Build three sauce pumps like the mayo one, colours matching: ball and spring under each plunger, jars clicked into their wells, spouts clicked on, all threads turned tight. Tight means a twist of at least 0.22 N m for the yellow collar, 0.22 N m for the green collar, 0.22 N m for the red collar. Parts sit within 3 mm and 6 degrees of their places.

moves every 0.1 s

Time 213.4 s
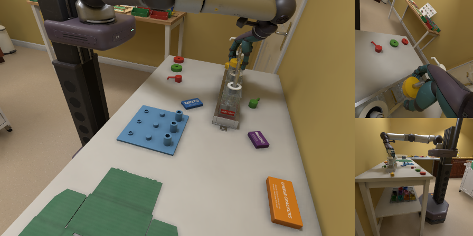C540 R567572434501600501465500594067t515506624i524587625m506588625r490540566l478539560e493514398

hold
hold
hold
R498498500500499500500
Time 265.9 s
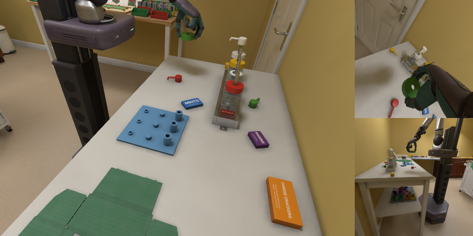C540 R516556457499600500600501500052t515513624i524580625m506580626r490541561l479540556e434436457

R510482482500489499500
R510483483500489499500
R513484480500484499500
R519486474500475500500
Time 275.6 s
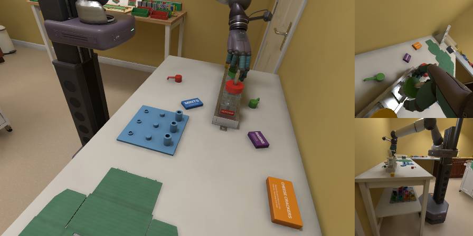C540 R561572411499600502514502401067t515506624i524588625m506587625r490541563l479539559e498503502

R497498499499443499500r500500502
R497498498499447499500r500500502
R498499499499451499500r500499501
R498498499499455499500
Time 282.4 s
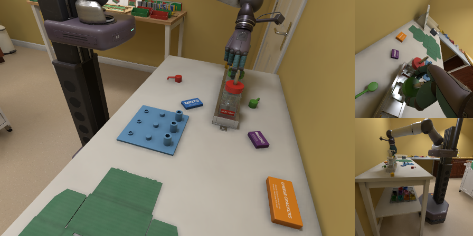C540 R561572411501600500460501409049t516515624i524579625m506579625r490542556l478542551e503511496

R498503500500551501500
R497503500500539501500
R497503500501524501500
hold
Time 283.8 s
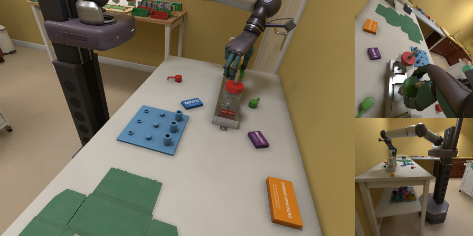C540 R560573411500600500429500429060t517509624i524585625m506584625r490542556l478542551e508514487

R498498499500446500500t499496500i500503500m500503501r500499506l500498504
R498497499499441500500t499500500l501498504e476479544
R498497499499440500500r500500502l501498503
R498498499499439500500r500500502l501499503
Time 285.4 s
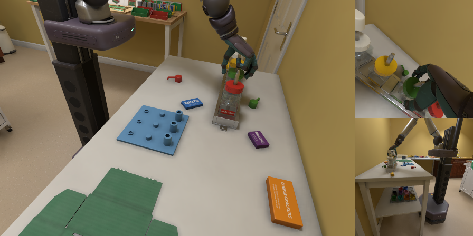C540 R560572411499600499599501490066t515506624i524588625m506587626r490541566l479539559e479455436

R500498499501443499500e496518450
R499499499501440499500
R498500499501439500500
R497501499501438500500
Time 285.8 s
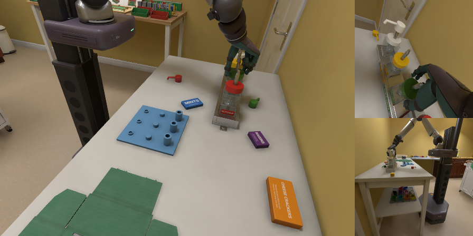C540 R561572411501600499586500552066t515506624i524588625m506587626r490541566l479539559e479461421

R496501499501439501500
R496502499501439501500e527542481
R497501499501439501500e531545488
R497501500500439501500
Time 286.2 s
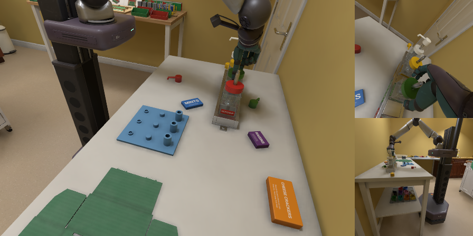C540 R561572411501600499533500594066t515506624i524588625m506587626r490541566l479539559e486473415

R498500500500442501500
R498500500500450501500
R498500500500461501500
R498500500500476501500
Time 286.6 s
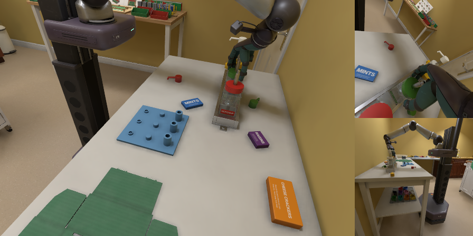C540 R560572411501600500475500597066t515506624i524588625m506587626r490541566l479539559e495486415

hold
hold
hold
hold
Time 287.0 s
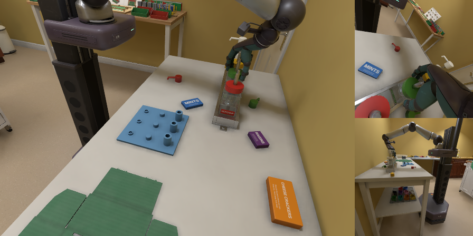C540 R560572410500600500465500594066t515506624i524588625m506587626r490541566l479539559e497489416

Rt500505500i500495500m500495500
hold
Rt500505500i500495500m500495500
Rt500505500i500495500m500495500
Ri500495500m500494500
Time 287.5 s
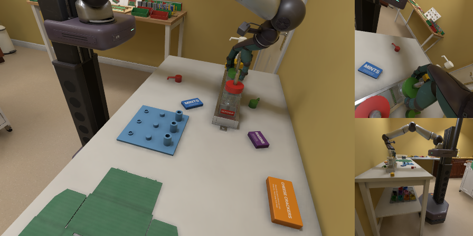C540 R560572410500600500465500594054t515512624i524581625m506581626r490541566l479539559e497489416

Rt499504500i500495500m500494500
Rt500505500i499498500m500497499
R499499500t501517498i499493499m500493498r500500498l500501498
Rt502527495i499488498m500488496r500500497l501500497
Rt502529494i499486498m500486496l501501497
R499499501500502500500t502530494i499484498m500484496r500500497l501501497
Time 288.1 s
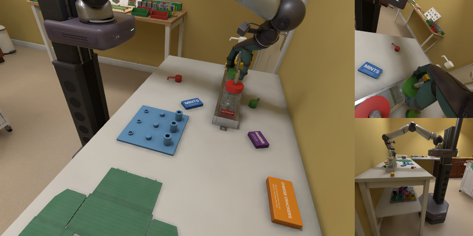C540 R560572410500600500465500594049t515514624i524579625m506579625r490541563l479539556e497489416

R498501500500510500500r500500497
R498503500500521500500t502530493l500500498
R498504499500536500500m499485496r500500497l500500498
R498503499500549500500
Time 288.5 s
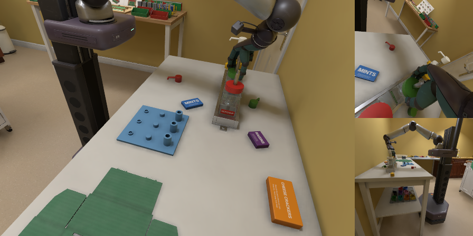C540 R560572411500600500483500599049t514514624i525578625m507578625r490541560l479540554e494485414

R498503499500557500500e472460500
R498503499500560500500t504530493r500501498l500501498
R498503500500562500500
R498503500500562500500
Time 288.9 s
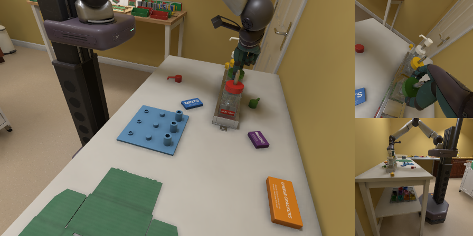C540 R560573411500600500538500593049t515514624i525578626m506578625r490541558l479540552e485472415

R497503500500562500500i497485497r499501499l500501499
R497503500500562500500e482467525
R497503500500562500500
R497503500500562500500
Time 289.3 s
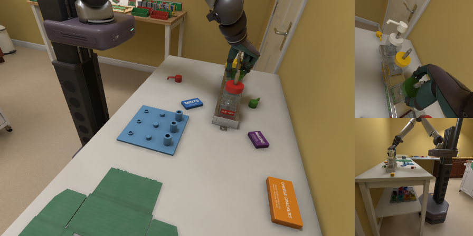C540 R560573411500600500588500548049t516514624i524578625m506578625r490542557l478542551e478460422

R496503501499561500500
R496504501499559500500
R496504501499552500500
R496504501499545500500e529506586
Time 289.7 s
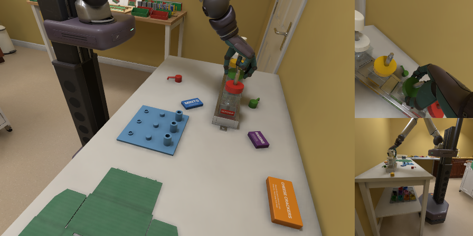C540 R560573411500600500597501477049t516515624i524579625m506579625r490542557l478542551e480455438

R497504501500540500500e532518596
R497504501500539500500t501528493r500501499e534534606
R497504501500541501500e534553613
R497504501499542501500e531572614
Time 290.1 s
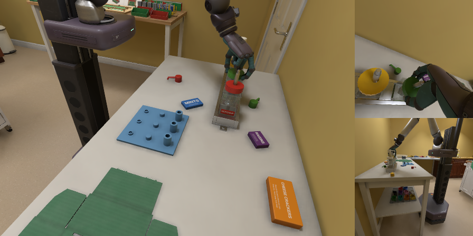C540 R560573411500600501581501441049t517515624i524580625m506579625r490543556l478542551e489463470

R498503501499547501500e527591606
R498503502499552501500
R498502502499557501500
R498503502499560501500
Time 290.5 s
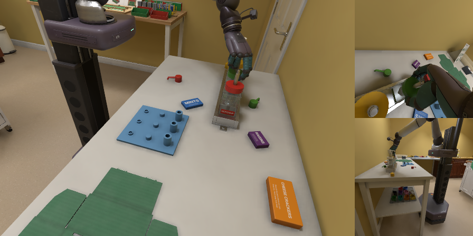C540 R560573411501600502534501406049t516515624i524579625m506578625r490543556l478542551e495491499

R498503502499561501500
R498503502499562501500e523557484
R498503501499562502500
R498503501500562502500
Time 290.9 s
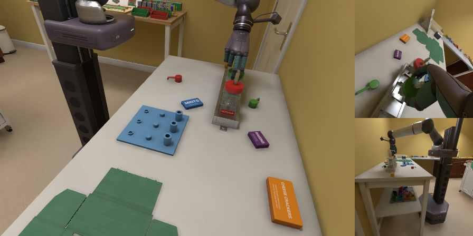C540 R560573411501600501475501403049t516515624i524579625m506579625r490543556l478542551e502510498

R498503501500555501500
R498502501500545501500t503529494
R497502501501531501500
R497502502501518501500t509529494i498485498m499483496
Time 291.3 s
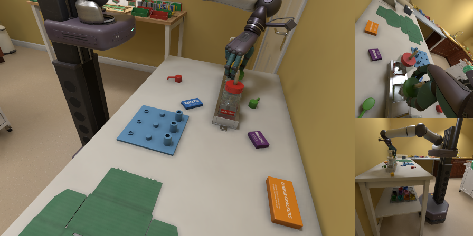C540 R561573410500600499424500435049t510515624i525578625m507579625r490543556l478542551e509514484

hold
Rt513530494i497487498
hold
Rt514530494
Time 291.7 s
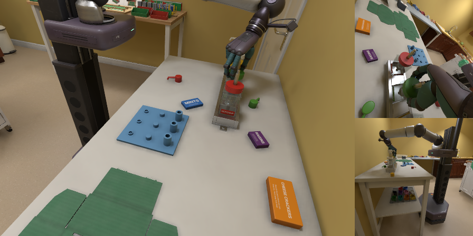C540 R561573410500600499420500439049t510515624i525578625m507579625r490543556l478542551e510514482

R497503502501504500500t515530493
R497503502501510500500e503507490
R498502501501514500500
R498502501501513500500t515530493i496486498
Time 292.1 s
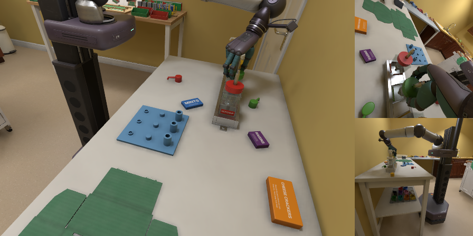C540 R560573411500600500418500443049t512515624i525578625m507579625r490543556l478542551e510515481

hold
Rt517531492m498483495
hold
hold
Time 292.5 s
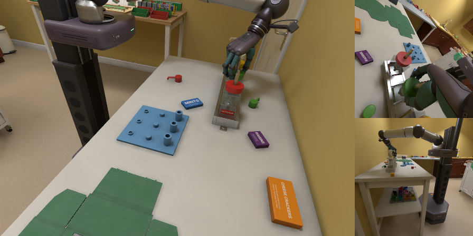C540 R561573410500600500414500449049t517515624i525578625m507579625r490543556l478542551e511515479

Rt510530493
hold
hold
hold
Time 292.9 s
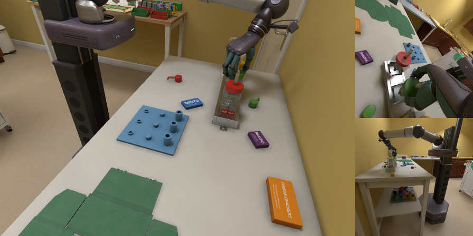C540 R561573410500600500414500449049t517515624i525578625m506579625r490543556l478542551e511515479

hold
Rt509526494i497488498m499486496
R498500502t504511499i499495500m499494499
R498495502t500499500i500501500m500501500
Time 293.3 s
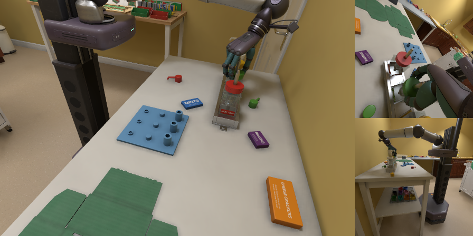C540 R560573410500600500414500449049t517514624i525578625m507579625r490543556l478542551e511515479

R498490502t500497500i500503500m500503500
R498484502t500496500i500504500m500504500
R498482501t499488500i499511500m500512500r500499504l500499503
R498487500500501500500t498491500i499511500m500509500
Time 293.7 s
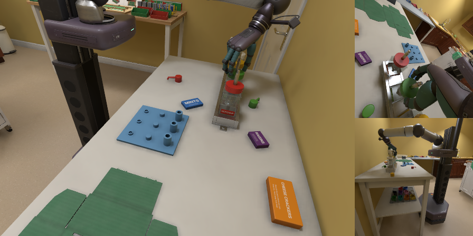C540 R560569411500600500413500450061t517509624i525584626m507585625r490543557l478541551e511513478

R498493499t498495500i499506500m500504500r500498507l501498506
Rl500499503
Ri500498500r500501503
Rt500501500r500500502l500500502
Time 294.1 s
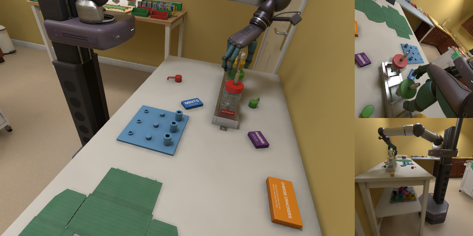C540 R560568411500600500413500451071t515504624i524589626m507590626r490542564l478540556e511512478

Rr500500502
hold
Rl501500502
R499500499r500499501
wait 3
R499491499500498500500t500512500i500489500m500488500
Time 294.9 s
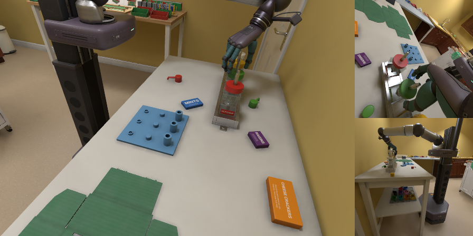C540 R560568411500600500413500451070t515504624i524589626m507589626r490540566l479540559e511513478

R502481499500496500500
R510467498500487500500t500511500i500490500m500489500
R519461497500477500500i499499499m500497499
R529471496500467500500t501518497i499492499m499491498r500500498l500500498
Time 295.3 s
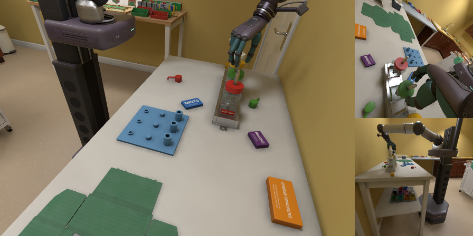C540 R563560410500600500419500441046t515516624i524578626m507577625r490540566l479540559e510509478

R535489495500460500500t500502500i500497500m500497500r500501500l500499500e498499507
R536517495500459500500t501516497i499488499m500491498r500500498l500500499
R534540495500460500500t499492501i500502500m500504501r500500501l500500501
R532555496500463499500m500504501
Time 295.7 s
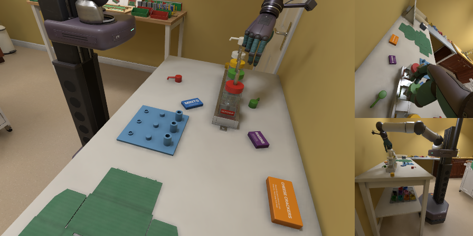C540 R575561410499600501452500412027t516528623i523570625m506570624r490540565l479539558e510510480

R530560496500465499500
R524559497499471499500
R518554497499478499500e502529502
R510548498500486499500
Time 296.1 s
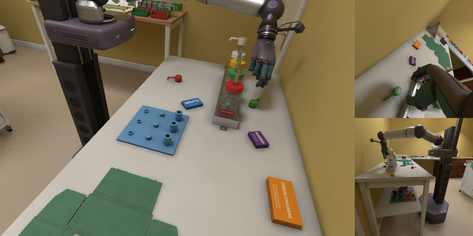C540 R584580409499600500484500401043t515518624i523576625m506576626r490540566l478539559e510517482

R504541499
R500531499
R499520499
R499511499
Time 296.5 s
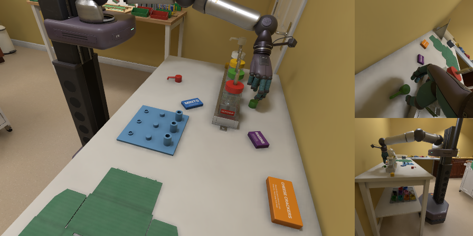C540 R585591409499600500491500400043t515518624i523576625m506576626r490540566l478539559e510523482

hold
hold
hold
hold
R499505500
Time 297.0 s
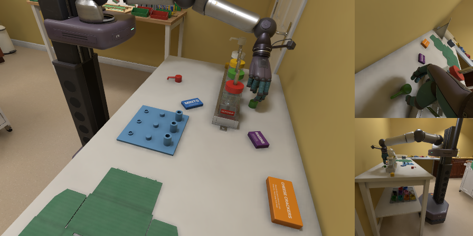C540 R585593409500600500491500400043t515518624i523576625m506576626r490540566l478539559e510524482

R499511500
R499519499
R499522499
R499520499
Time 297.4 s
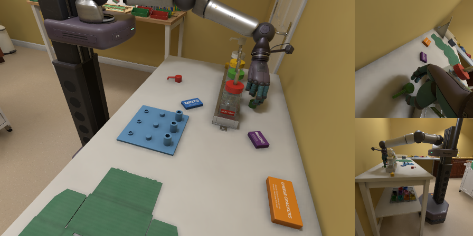C540 R585597409500600500491500400043t515518624i523576625m506576626r490540566l478539559e510527481

R499514500499500499500
R499507500
hold
R499501499500500500500
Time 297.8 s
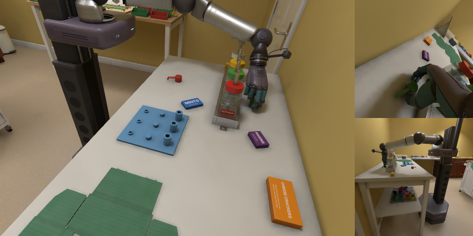C540 R585602409500600500491500400043t515518624i523576625m506576626r490540566l478539559e510529481

hold
hold
hold
Rt500506500i500496500m500495500
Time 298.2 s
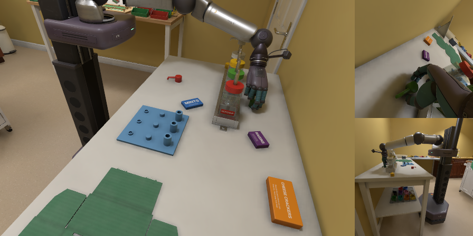C540 R585602409500600500491500400043t515518624i523576625m506576626r490540566l478539559e510529480

hold
Rm500494500
Rt500504500i500496500m500494500
Rt500504500m500494500
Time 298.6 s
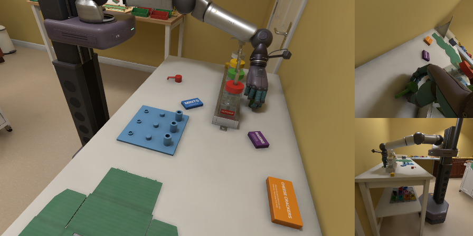C540 R585602409500600500490500400030t515524624i523570625m506568626r490540566l478539559e510529480

Rt500504500i500496500m500494499
Rt500499500i500496500m500500499
hold
Ri500496501
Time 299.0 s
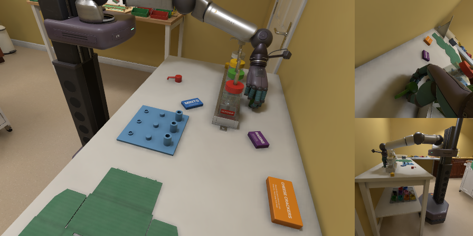C540 R585602409500600500490500400029t515523625i523567625m506568625r490540566l478539559e510529480

Ri500496500
Rt500503500i501500500
Rt501508499i500499499m500498500r500500499l500500499
Rr500500497l501500497
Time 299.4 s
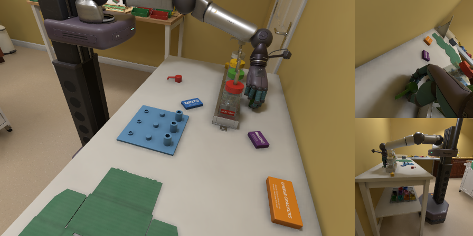C540 R585602409500600500491500400027t515525625i524566625m506567625r490540565l478539559e510529480

Ri499497499m500497500
Rt500506499i499495499m500496499r500500497
Rt500507499r500500497l500500498
Rt501508498l500500498
Rr500500497l500501498
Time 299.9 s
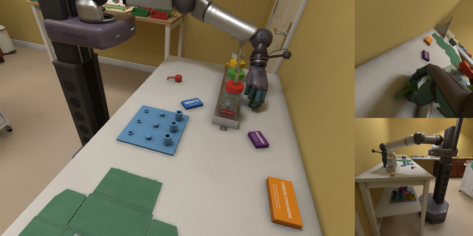C540 R585602409500600500490500400026t515525625i524566625m506566625r490540561l479539555e510529480

Rr500500497l501501498
hold
R498497500i500496499r500501498l500501498
R498489500t500506499i500497499m500498499
R499479500t500505499r499502500l500501500
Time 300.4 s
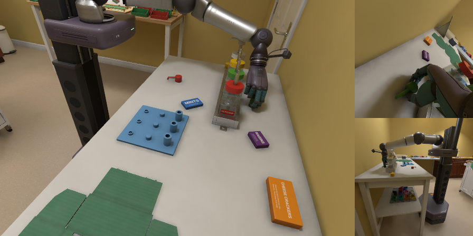C540 R585601409500600500490500400026t515525624i524566625m506567625r490541558l479541552e510529481

R499464500t500504499i499498499r500501501l500500501e499482505
R498451499500497500500r500500502l500499502
R493442500500486500500
R488437500500474500500e487450530
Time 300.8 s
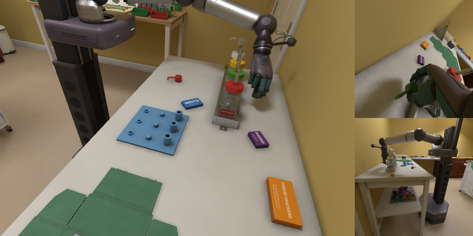C540 R585588409500600500495500400026t515525624i524566625m506567625r490541560l478540554e510521484

R481434502501460500500m500499500r500500501l501500501e478430533
R476432502500450500500t501504500e471411522
R473432502499444500500r500500501l500500501e463392501
R472435501499443500500r500500501e455383475
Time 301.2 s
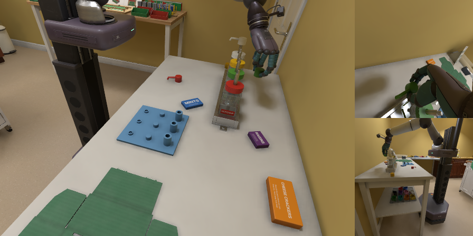C540 R579566409500600501543501410027t515525625i524566625m506567625r490541561l479540555e501494491

R472445501499443500500e449386449
R473455501499443500500i500498500l501500501e445399429
R473464502499442500500t500503499r500500501e445420419
R474469503499441499500e450442421
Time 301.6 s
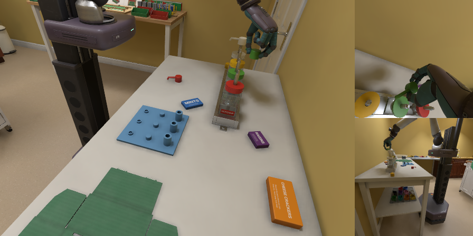C540 R572553409499600501584501445027t515525625i524566625m506567625r490541561l479540556e486460471

R475471503499440498500e459462430
R475473503500439498500e471478441
R478483502500447498500e485492455
R483496501500459499500
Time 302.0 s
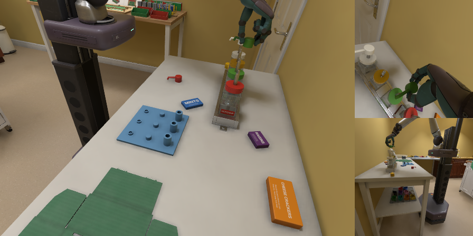C540 R564544410499600500600501508027t515524624i524566625m506567625r490541562l479540556e475450451

R489507500501475499500
R494512500501487500500
R496510500
hold
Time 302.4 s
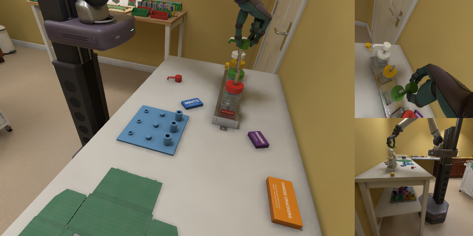C540 R560546410500600500593500536027t515524624i524566625m506567625r490541562l479540556e476451446

hold
hold
hold
hold
R500508500500501500500t501505499i499497499m500497499
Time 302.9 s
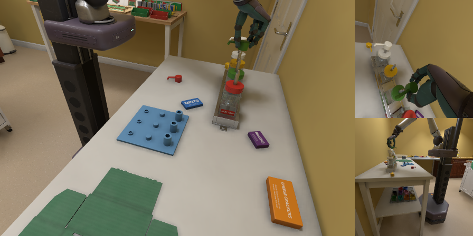C540 R560547410500600500593500537027t515524624i524566625m506567625r490541562l479540556e476452446

R500516500499502501500t501510498i499495498m500495498r500500499l500500499
R500520500t501511498i499494499r500500497l500500498
R499518500
R499515500500501500500r499500497l500500498
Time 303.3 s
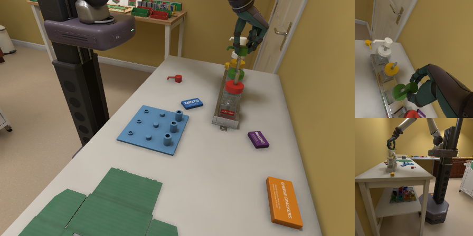C540 R561552410499600500594501535025t515525624i524565625m506566625r490541560l479540554e479453445

R498513500r499501497l500501498
R499511500l500501498
R499509500
Rt501512497i499494498m500495498r500501498l500501499
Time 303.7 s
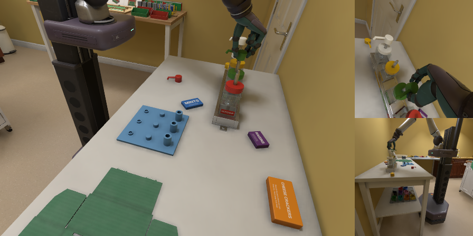C540 R560555410500600499594501534025t515525624i523565625m506566624r490542557l478541552e480454444

R499506501t502513497
Rt502515496i499494498m500494498r500501499
hold
hold
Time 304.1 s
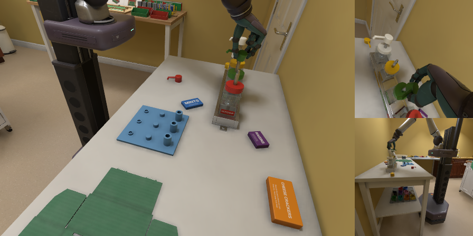C540 R561556410500600500594500534024t514525624i523564625m506566624r490543556l478542551e480454444

R498499502
R498493502
R498487502
R499481501500500499500
